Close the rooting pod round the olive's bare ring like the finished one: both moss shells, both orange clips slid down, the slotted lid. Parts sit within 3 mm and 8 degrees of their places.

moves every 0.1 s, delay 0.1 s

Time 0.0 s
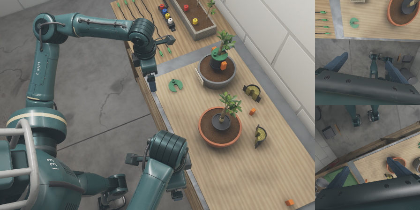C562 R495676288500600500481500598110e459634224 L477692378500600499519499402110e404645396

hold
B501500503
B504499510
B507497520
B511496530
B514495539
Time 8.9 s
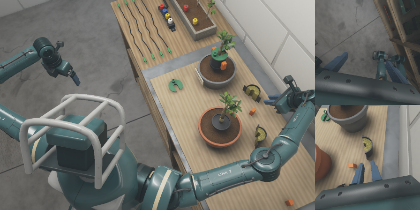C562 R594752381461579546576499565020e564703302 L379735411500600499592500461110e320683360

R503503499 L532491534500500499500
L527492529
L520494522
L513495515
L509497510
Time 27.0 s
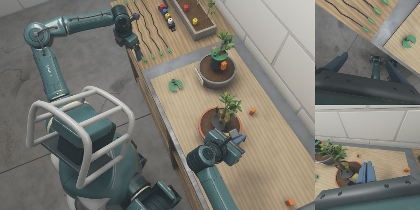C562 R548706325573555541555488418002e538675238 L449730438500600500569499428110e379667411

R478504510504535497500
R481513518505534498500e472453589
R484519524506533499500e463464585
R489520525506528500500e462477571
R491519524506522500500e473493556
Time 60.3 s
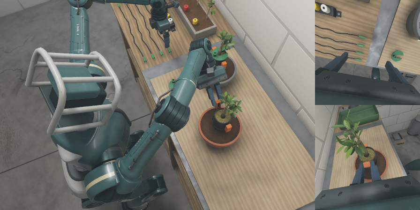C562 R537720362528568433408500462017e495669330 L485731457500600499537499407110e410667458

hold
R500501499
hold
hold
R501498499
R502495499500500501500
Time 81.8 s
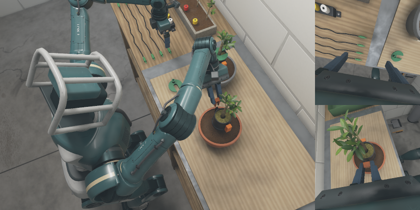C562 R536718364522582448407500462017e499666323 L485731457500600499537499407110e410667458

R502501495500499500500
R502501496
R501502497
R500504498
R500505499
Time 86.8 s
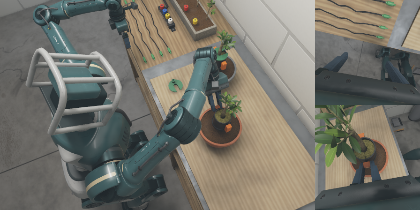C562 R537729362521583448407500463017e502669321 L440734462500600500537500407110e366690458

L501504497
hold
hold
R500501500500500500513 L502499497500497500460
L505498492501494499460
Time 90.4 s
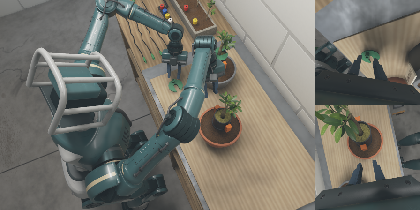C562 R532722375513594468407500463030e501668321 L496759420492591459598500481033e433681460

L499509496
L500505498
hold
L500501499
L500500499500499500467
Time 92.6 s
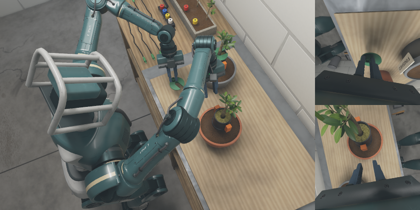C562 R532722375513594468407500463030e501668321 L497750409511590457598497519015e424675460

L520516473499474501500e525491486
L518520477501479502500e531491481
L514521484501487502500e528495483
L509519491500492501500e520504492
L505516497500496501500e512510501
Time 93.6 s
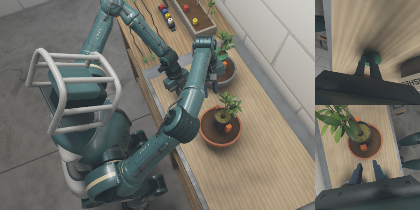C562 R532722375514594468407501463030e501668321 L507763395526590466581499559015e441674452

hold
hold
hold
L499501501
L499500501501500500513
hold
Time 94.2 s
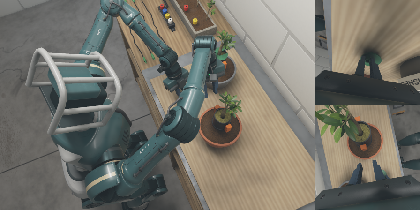C562 R532722375513594468407500463030e501668321 L507763395526590466580499560015e440674453

hold
L500499501
L500498501
L499495502
L497491504
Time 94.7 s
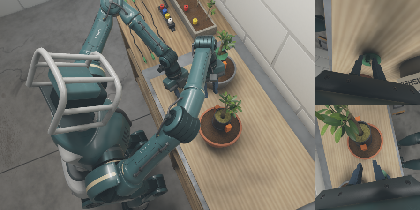C562 R532722375513594468407500463030e501668321 L506763396526591467580499560028e440673453

L493483508
R500500500500499500540 L490476513
R498502501499497500540 L485473521499500500500
R496505502498493499540 L481474528
R492510505497486498540 L478477536499501500500
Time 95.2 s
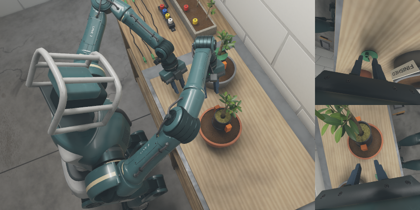C562 R532722375514594468408500461043e501667321 L502753402527590466580499560028e429673457

R489513507497479497534 L477480540499501500500
R486518509495473496500 L478482539e459520514
R483523511495468495500 L481485534501500500500e466518510
R481526513497466494500 L486489526
R479528514499465494500 L490492519501500501500
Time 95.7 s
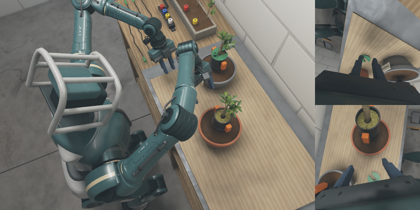C562 R526731379533590470431501427086e499666322 L492743421527590465580499559028e407681466

R479529515502466493500 L493495513
R478529515504467492500 L495496510501500501500
R478528514503470489500 L497498506
R478528513501472485500 L499499503
R481525511499478482500
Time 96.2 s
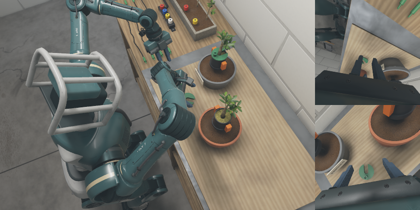C562 R514746387557582500487509401086e497665323 L488740428526590466581499559028e401684467

R484521508497484481500e486512528
R488516506497490484500e495520525
R492511505498494487500e499520520
R495507503498496490500e498515515
R496505502498497493500e499512510
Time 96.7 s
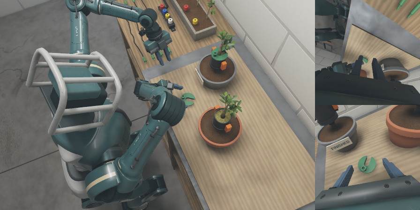C562 R506756392576563515517503401086e492671336 L488740429526590466580499559028e401684467

R498503501499499496500e502510506
R499502501500500498500
Re503504501
hold
hold
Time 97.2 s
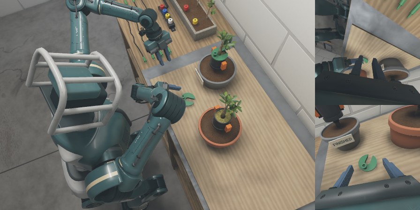C562 R505758393580557516519500402086e492675339 L488740428526590466581499559028e401684467

R503502501e504504499
R506504503500499500500e509509498
R510507504e514515497
R513509504e517519496
R513511504e518521495
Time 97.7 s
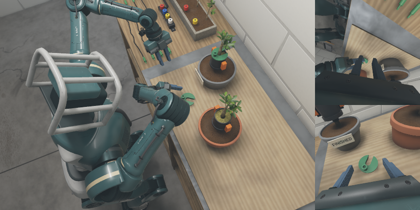C562 R507759394580557516520500402086e496679338 L488740428526590466580499559028e401684467

R511510504e517521495
R508508503e513517496
R505506502e509512497
R503504501e506510498
Re506507497
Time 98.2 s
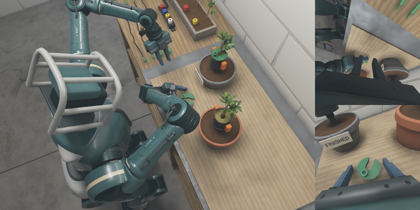C562 R513764395580557516520500402086e503689336 L488740428526590466580499559028e401684467

R500501500
hold
R500500500500499500460
R500500500500499501460
R500500500500500500460
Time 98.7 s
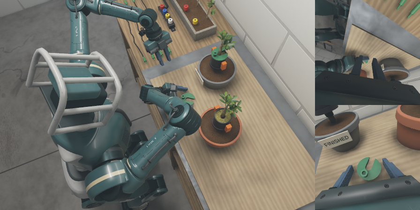C562 R513765395580557517521500402083e505691336 L488740429526590466580499559028e401684467

R500500500500500500460
R500500500500500500460
R500500500500500500490
R500500500500500500490
R500500500500500500490
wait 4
R500495500
R499489499
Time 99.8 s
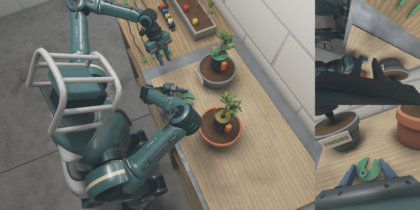C562 R513765395580558517521500402067e505690336 L488740428526590466581499559028e401684467

R498479495500498501500
R497471490500496501500
R500463483499492502500
R504460477499488503500
R507457473499485503500
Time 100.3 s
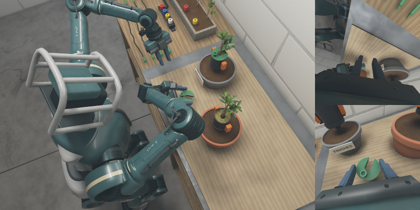C562 R512752391578559522527500404067e507682327 L488740429526590466581499559028e401684467

R509457472499485503500
R510457472499484502500e507478427
R512458471500484501500e501484424
R513459469500485500500
R514462468499486500500
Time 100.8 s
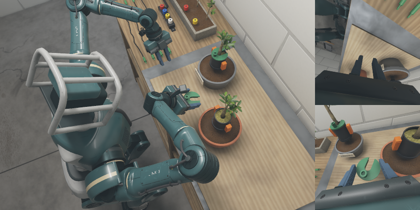C562 R517727374565562544556501417067e511669282 L488740428526590466581499559028e401684467

R515470467499487499500
R516480468500488499500
R519491470501489498500e490524444
R520499472501491498500e489527451
R517504477501493498500e491526462
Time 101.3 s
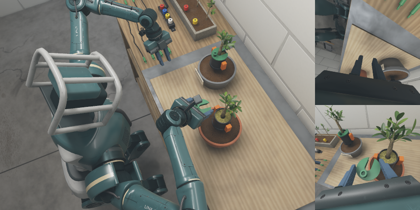C562 R524716359555561557572500431067e506676254 L488740428526590466581499559028e401684467

R513507484502495498500e493521474
R509506490501497499500
R506505493501498499500
R505503496
R503502498500499500500
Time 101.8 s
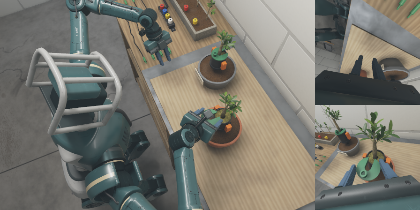C562 R530718350552558563578499437067e502686241 L488740428526590466580499559028e401684467

hold
hold
hold
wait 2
R502500500
R505500502501500500500
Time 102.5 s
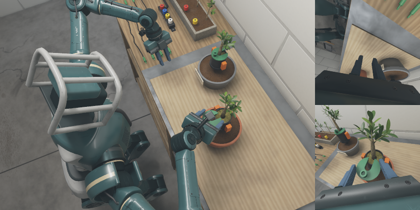C562 R531719350551558564578499438067e502687240 L488740428526590466580499559028e401684467

R509500504
R512500505
R513500506
R514501506
R514500506
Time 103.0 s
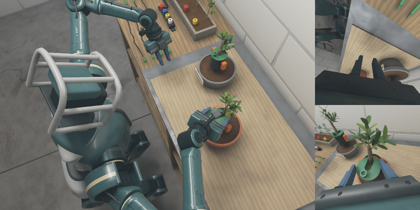C562 R537719352551557564578500438067e503687242 L488740428526590466580499559028e401684467

R512500505501500500500
R509500504
R507500503
R505501502
R502503501
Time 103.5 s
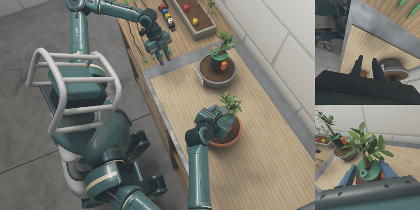C562 R542719354551557565578500438067e506688244 L488740428526590466580499559028e401684467

R501504500
R500505500
R500505500e499498500
R500505500
R500503500
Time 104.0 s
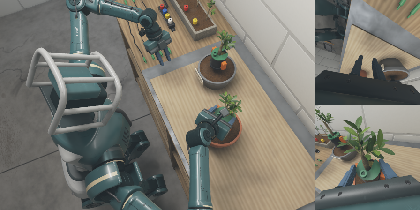C562 R542721354551557565578500438067e506688244 L488740428526590466580499559028e401684467

R500503500
hold
L500500500
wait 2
R500501500
R500500500500500500513
R500499500
hold
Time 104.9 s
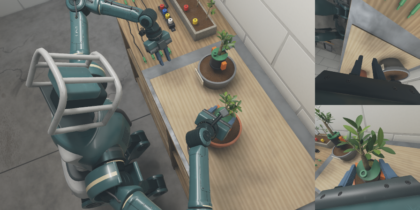C562 R542722354551556565578500438069e506688244 L488740428526590466581499559028e401684467

hold
hold
R498496497
R494492493
R489490485499500502500
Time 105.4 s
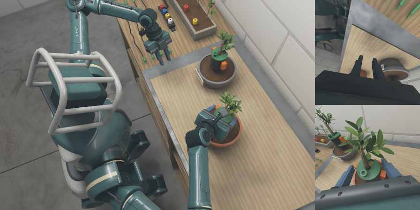C562 R541720353551556565578500438080e505688243 L488740429526590466580499559028e401684467

R486491479498500504500
R484499474497501506500
R483510471495503508500
R484517470494504510500
R487517471493505510500
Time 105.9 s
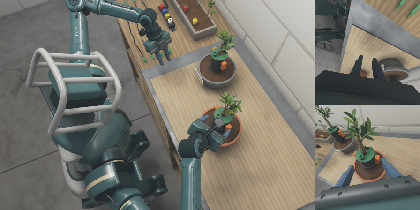C562 R533720341547565560576505435080e499691235 L488740428526590466581499559028e401684467

R491509475492505508500
R495499478491505506500
R500484480490504505500e496488500
R504472479490502505500e496484503
R507466478491498505500e496487502
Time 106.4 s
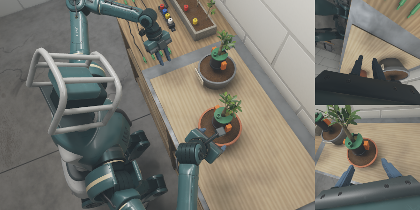C562 R530719328542578546570504429080e494692231 L488740428526590466580499559028e401684467

R509466479493494504500
R509473483496493501500
R508481487498494500500
R507487490499495499500
R505491493500496499500
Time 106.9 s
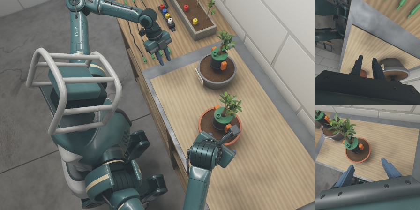C562 R534705319534584542576501436080e493688231 L488740428526590466580499559028e401684467

R503495496500498499500
R502497498
hold
hold
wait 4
R500500500500499500500
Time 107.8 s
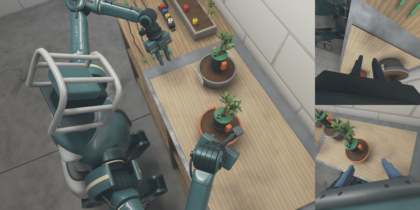C562 R535703317534584543578500438080e492689230 L488740428526590466581499559028e401684467

hold
hold
hold
hold
hold
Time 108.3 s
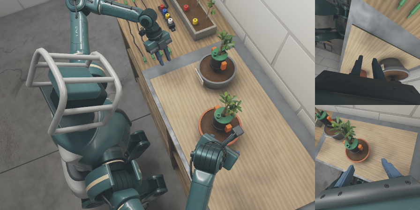C562 R535703317534584543579500438080e492689230 L488740428526590466581499559028e401684467

hold
hold
hold
hold
hold
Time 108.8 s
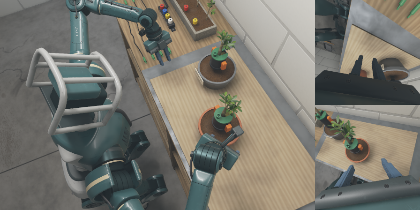C562 R535703317534584543579500438080e492689230 L488740428526590466580499559028e401684467

done
